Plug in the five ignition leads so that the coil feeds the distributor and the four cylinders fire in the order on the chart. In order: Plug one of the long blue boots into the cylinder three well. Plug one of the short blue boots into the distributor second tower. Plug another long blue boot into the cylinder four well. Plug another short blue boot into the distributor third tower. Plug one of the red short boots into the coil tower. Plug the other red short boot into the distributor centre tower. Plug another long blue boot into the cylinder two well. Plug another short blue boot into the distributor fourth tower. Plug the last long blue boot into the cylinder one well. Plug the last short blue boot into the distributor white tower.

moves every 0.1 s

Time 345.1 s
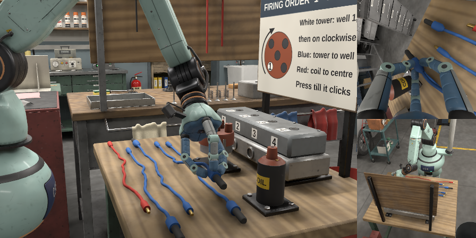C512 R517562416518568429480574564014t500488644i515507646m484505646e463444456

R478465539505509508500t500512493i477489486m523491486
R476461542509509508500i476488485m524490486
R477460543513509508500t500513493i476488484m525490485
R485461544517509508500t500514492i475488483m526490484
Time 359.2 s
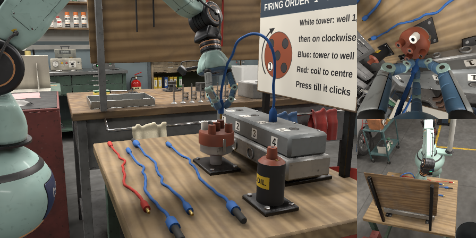C512 R529541486515593467558519579009t500488646i510506646m488507645e454440471

R500504500
R500504500
R500505500
R500506500
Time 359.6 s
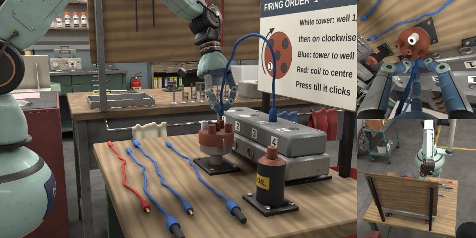C512 R529543486515593467558519579009t500488646i510506646m488507645e455441471

R500508500
R500510500t500522487i475486481m524482481
R500511500t500524484i472484477m527481477
R500511500t500527482i470483474m530480474
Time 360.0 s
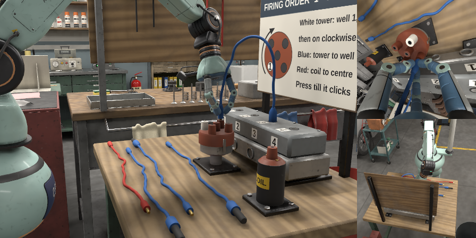C512 R529545486515593467558519579009t500488645i510506645m488506645e455442471

R500512499
R501510499
R501510499t500526483i470482473m532482474
hold
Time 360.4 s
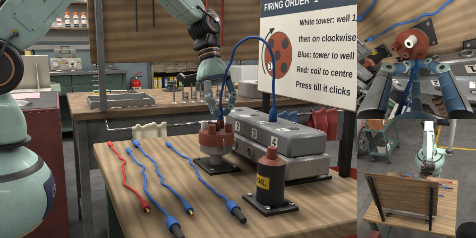C512 R529546486515593467558518579008t500488645i509505645m488506645e456442472

hold
R501507499
R501504499
R501501499
R500499499
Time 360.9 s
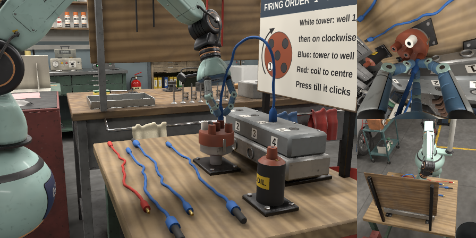C512 R529546486515593467558519579008t500488645i510506645m488507645e456442471

R500498500
Rt500523485i471483475m529483476
Rt500524484i470482474m530482475
Rt500525483i469482472m531481473
R500499500t500520488i475485480m525485481
R500500500t500507497i491495495m509494495
Rt500499500i501501500m499500500
Rt500497500i503502500m497501500
